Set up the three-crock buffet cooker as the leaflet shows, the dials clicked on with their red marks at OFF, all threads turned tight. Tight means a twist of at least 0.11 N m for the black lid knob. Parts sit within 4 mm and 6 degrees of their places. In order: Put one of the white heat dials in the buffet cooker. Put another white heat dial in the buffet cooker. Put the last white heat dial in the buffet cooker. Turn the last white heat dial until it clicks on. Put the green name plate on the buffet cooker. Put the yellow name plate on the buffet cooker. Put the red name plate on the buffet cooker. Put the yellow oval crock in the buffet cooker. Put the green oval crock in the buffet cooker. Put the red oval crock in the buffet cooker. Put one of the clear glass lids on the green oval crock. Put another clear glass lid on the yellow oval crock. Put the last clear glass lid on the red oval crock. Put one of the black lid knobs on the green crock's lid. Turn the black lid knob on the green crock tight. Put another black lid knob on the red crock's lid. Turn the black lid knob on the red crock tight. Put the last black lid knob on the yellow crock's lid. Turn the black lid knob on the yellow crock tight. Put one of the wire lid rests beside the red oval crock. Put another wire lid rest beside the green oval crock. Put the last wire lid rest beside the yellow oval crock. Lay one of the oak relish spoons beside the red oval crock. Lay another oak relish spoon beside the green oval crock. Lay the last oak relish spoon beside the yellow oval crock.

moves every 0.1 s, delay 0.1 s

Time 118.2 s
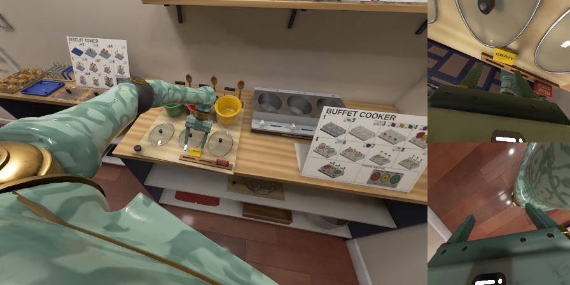C550 R577730199487597478414500551110e595605207 L480638360475584452597519483067e451558338 E530550

L501506500500499499500
L502513498500498499500
L502518498
L501520499500499500500
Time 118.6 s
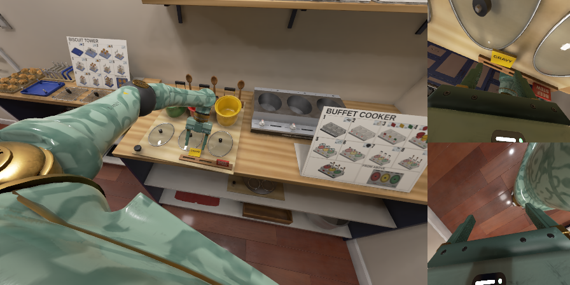C550 R577730200487597478414500551110e595605207 L481643359477584452597518485067e453562337 E530550

L501516499
L500511499
L500505500
hold
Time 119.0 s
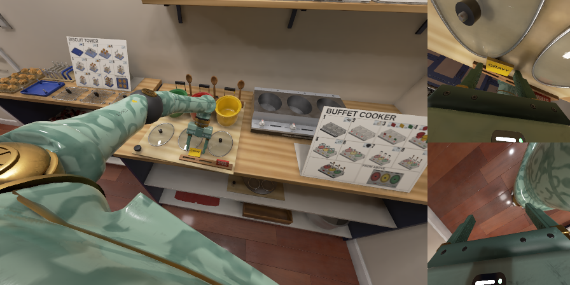C550 R577730200487597478414500551110e595605207 L481648359477584452597518485067e456566336 E530550

hold
hold
L500500500500500500460
L500500500500500500460
L500499499500500500460
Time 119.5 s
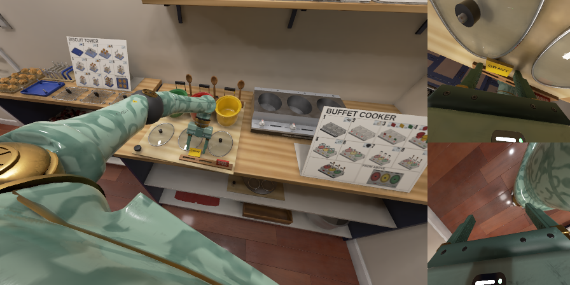C550 R577730200487597478414500551110e595605207 L481648359477585452597518485046e456566336 E530550

L499500499500500500468
hold
hold
hold
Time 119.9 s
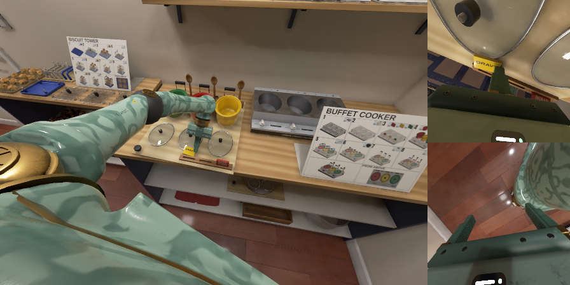C550 R577730199487597478414500551110e595605207 L481648359477584452597518485000e456566336 E530550

hold
L500493500
L500487500
L499490500
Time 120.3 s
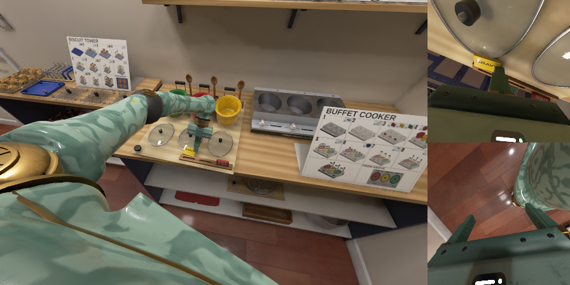C550 R577730199487597478414500551110e595605207 L482646359477585452597518485000e454564336 E530550

hold
L500499500
hold
hold
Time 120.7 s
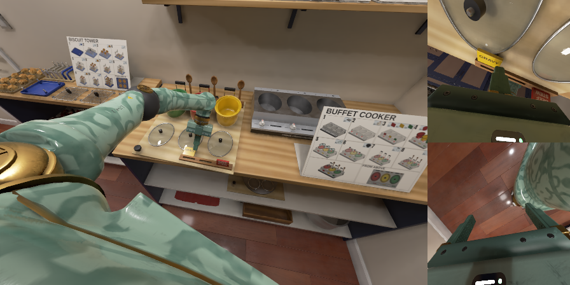C550 R577730199487597478414500551110e595605207 L481644359477585452597518485000e454563337 E530550

hold
L498495500501500498540
L495491500502501496540
L490493500502503494540
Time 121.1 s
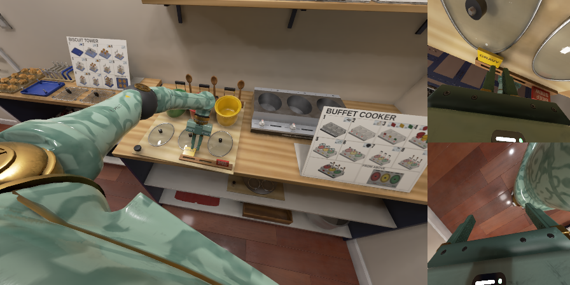C550 R577730199487597478414500551110e595605207 L480642359479586453598515485040e449561337 E530550

L486498499503504491528
L486500499503504490500
L487500500503504491500
L491500500502503493500
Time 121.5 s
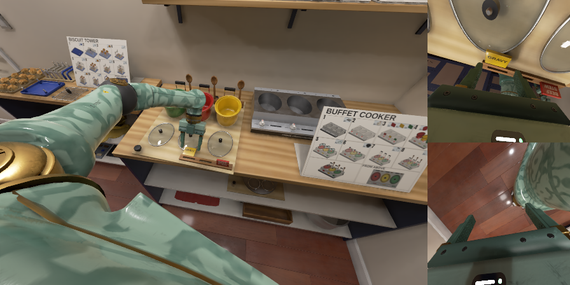C550 R577730200487597478414500551110e596605207 L475642360488590458598503479068e437559337 E530550

L495499499502502496500
L497499499501501498500
hold
L500500500
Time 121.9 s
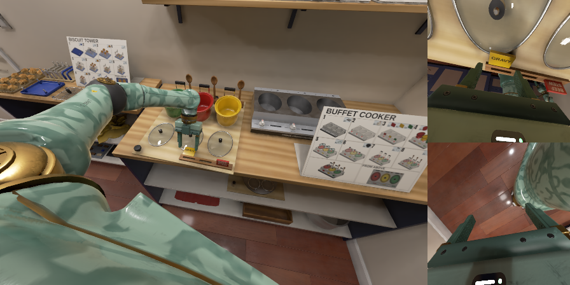C550 R577730200487597478414500551110e595605207 L473642359491591460597500478068e432558336 E530550

hold
hold
hold
L501509499
L501518498501501499500
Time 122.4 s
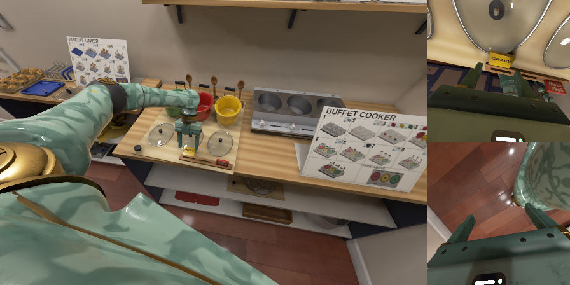C550 R577730200487597478414500551110e595605207 L474642360491591460597500478068e433559336 E530550

L501519498
L500514499
L500507500
L500502500
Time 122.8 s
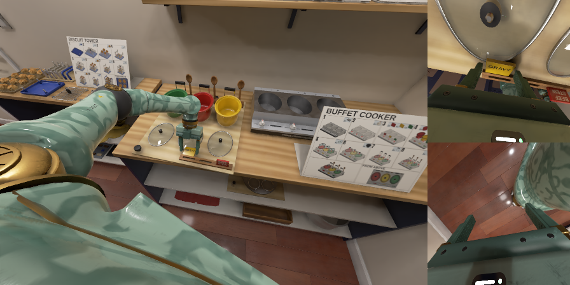C550 R577730199487597478414500551110e595605207 L474649359492591460597499477068e435563335 E530550

hold
hold
L499500499500500500460
L500500499500500500460
L500500500500500500460
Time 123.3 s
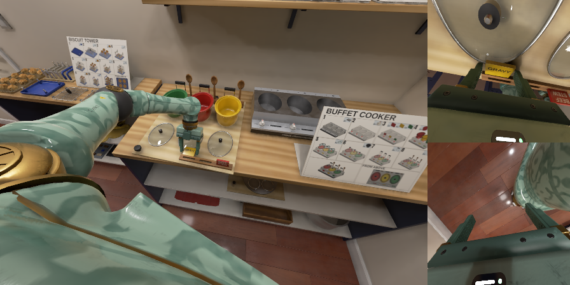C550 R577730200487597478414500551110e595605207 L474650359492592461597499477055e435563335 E530550

L500499500500500500490
L500499500500500500490
L500500500500500500490
hold
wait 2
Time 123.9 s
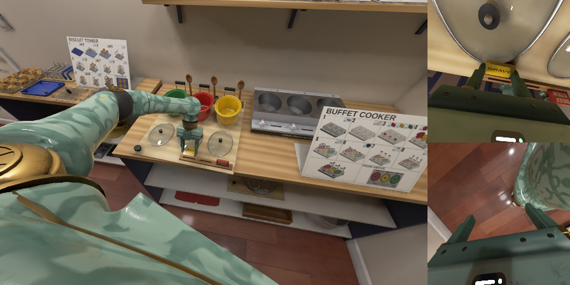C550 R577730200487597478414500551110e595605207 L474650359491592461597499477055e435563335 E530550

hold
L500488501501500500500
L500479503503500499500
L501484504508500498500e484484501
L501494504513499497500
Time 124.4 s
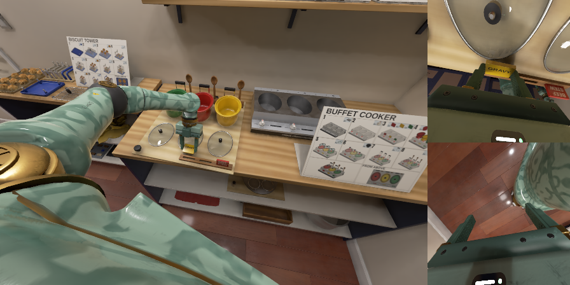C550 R577730199487597478414500551110e596605207 L474644360493594466597499477055e431558336 E530550

L501499504517500496500
L501500504518500496500
L502499504518500496500
L502499504518500495500
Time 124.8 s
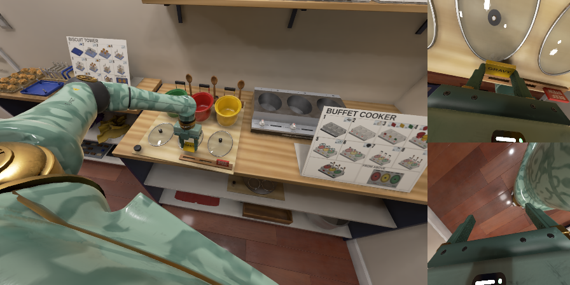C550 R577729200487597478414500551110e596605207 L475644362498600492597500477055e421555333 E530550

L501499504518500495500
L501498504518500496500
L501498503518500496500
L501498503518501496500
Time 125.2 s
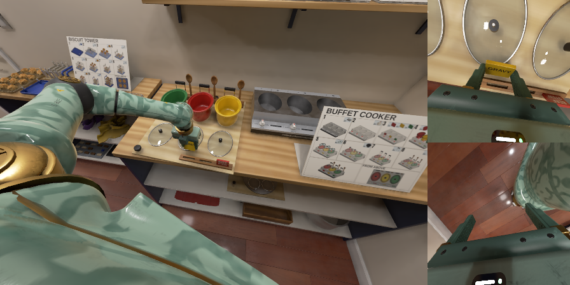C550 R577729199487597478414500551110e596605207 L475643364504598518597500478055e414554330 E530550

L502497504519501496500
L501497504519500496500
L501497504518500495500
L501496504518501495500
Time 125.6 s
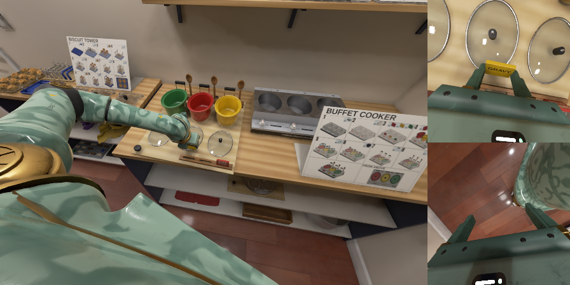C550 R577729199487597478414500551110e596605207 L475642365510589544597500477055e409557327 E530550

L502496504519501496500
L501496503519500496500
L501495502519500496500e499509496
L500495500519500496500
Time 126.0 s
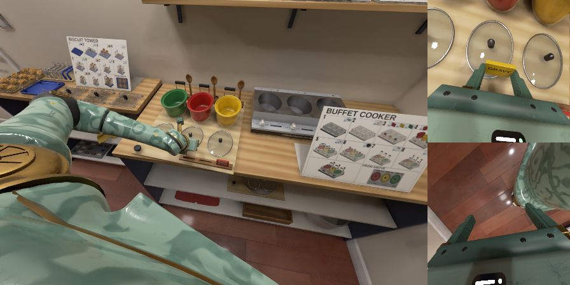C550 R577729200487597478414500551110e596605207 L476641367515573566597500477055e407561324 E530550

L499496489518500496500
L497496476517501496500
L496495469512501497500
L495497467507500498500
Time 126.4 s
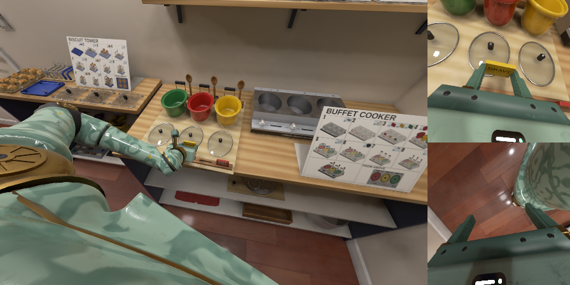C550 R577730199487597478414500551110e596605207 L475639358519555581597500477055e406567321 E530550

L496499475
L498500484
L499500492
hold
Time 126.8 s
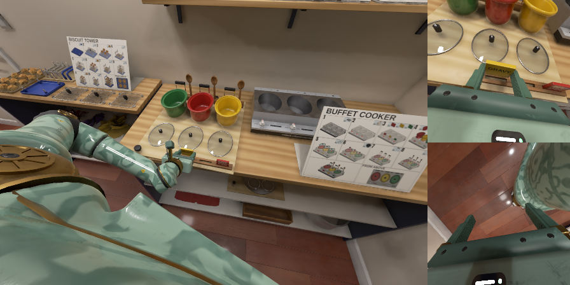C550 R577730199487597478414500551110e596605207 L473639351519553582597500477055e404569318 E530550

hold
hold
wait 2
L499507499495500502500
L498513499490500503500e502493505
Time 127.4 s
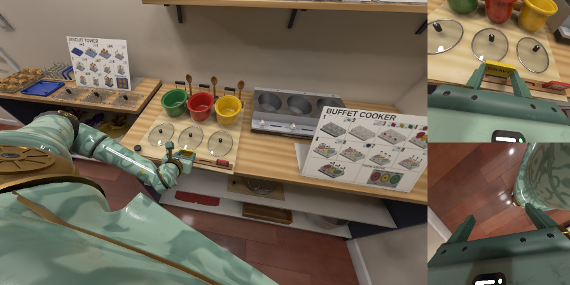C550 R577730200487597478414500551110e596605207 L473640351519556581597501477055e405569319 E530550

L499512500490500503500
L500508500492500503500
L500505500
L500503501
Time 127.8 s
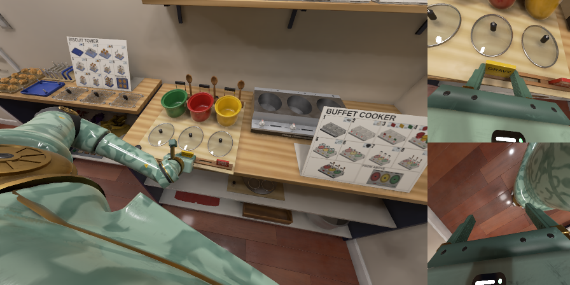C550 R577730200487597478414500551110e595606207 L473644351516565574597502477055e406567320 E530550

L501502501
L502502502
L502502502
L501502502500500500500
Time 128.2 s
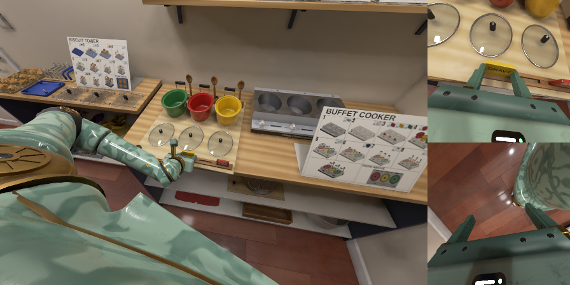C550 R577730200487597478414500551110e595606207 L474645351517565574597501477055e406568321 E530550

L501501500504500498500
L499500498509500496500
L499501498509500496500
L499502498506500497500
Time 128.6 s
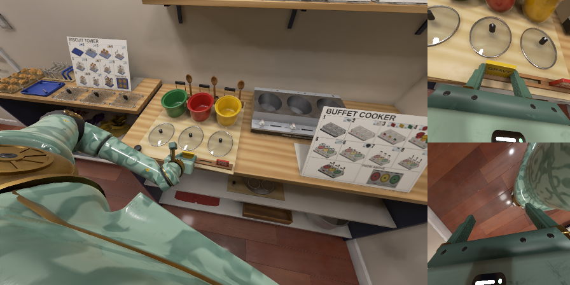C550 R577730200487597478414500551110e595605207 L474646351519557580597499477055e407571319 E530550

L499503498503500498500
L499503499
L499502499
hold
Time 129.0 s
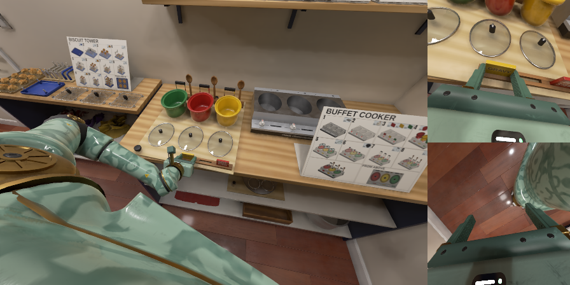C550 R577730200487597478414500551110e595605207 L474647351520554581597498477055e407572319 E530550

hold
L499500499500500500513
hold
hold
hold
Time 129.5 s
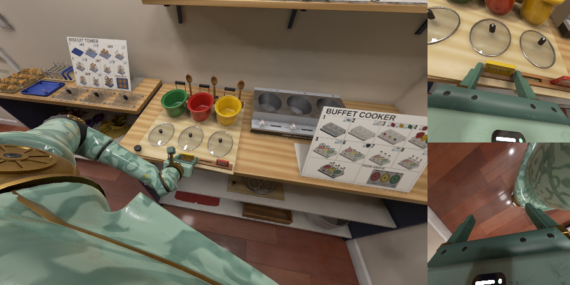C550 R577730200487597478414500551110e595605207 L473647351520554582597498477068e407572319 E530550

L500499500496500501500
L500497501489500503500
L500496501484500504500
L501497500482500504500
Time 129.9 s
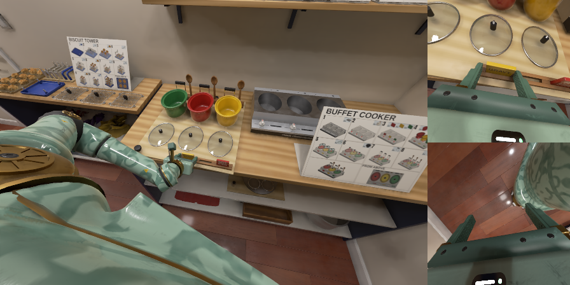C550 R577730200487597478414500551110e595606207 L473646351518566573597499477068e405568320 E530550

L500498500482499504500e499482508
L500499500483499504500
L500499501483500504500
L500499501482500504500
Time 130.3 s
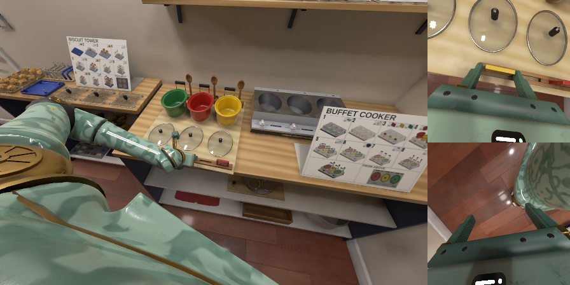C550 R577729200487597478414500551110e596605207 L473645351514583554597499478068e405561323 E530550

L500500500482500504500
L500500500482500505500
L500500500482499505500
L500500500482499504500
